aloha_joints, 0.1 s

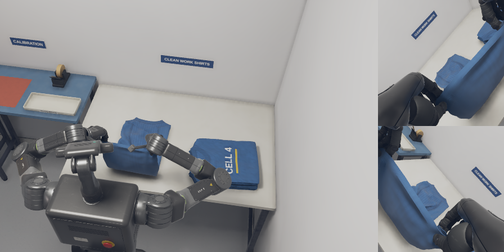R joints 61 40 -46 137 54 -102 53, 377 -115 1086, 4 2 -100, 94 35 5, 3, tips 15 37 124, 16 55 126, 3 55 126, -13 47 122, -28 49 109. L joints 59 38 -43 137 52 -105 53, 376 114 1085, 5 -1 -100, -94 33 -5, 0, tips 17 -49 120, 21 -60 125, 4 -57 124, -13 -53 122, -28 -55 109. Torso joints 349. Base. Camera -603 -375 2444, 65 6 -76, 14 -99 4
[1.025, 0.658, -0.753, 2.398, 0.907, -1.840, 0.917, 0.00, 0.017, -0.049, 0.120, 0.021, -0.060, 0.125, 0.004, -0.057, 0.124, -0.013, -0.053, 0.122, -0.028, -0.055, 0.109, 1.066, 0.696, -0.796, 2.390, 0.942, -1.788, 0.932, 0.03, 0.015, 0.037, 0.124, 0.016, 0.055, 0.126, 0.003, 0.055, 0.126, -0.013, 0.047, 0.122, -0.028, 0.049, 0.109, 0.349, 0.000, 0.000, 0.000]

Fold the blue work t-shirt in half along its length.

[1.026, 0.658, -0.752, 2.406, 0.909, -1.845, 0.921, 0.00, 0.019, -0.066, 0.111, 0.020, -0.042, 0.118, 0.004, -0.050, 0.121, -0.013, -0.054, 0.122, -0.028, -0.055, 0.109, 1.068, 0.696, -0.794, 2.398, 0.944, -1.792, 0.937, 0.00, 0.019, 0.067, 0.110, 0.019, 0.037, 0.118, 0.004, 0.044, 0.121, -0.013, 0.048, 0.122, -0.028, 0.049, 0.109, 0.349, 0.000, 0.000, 0.000]
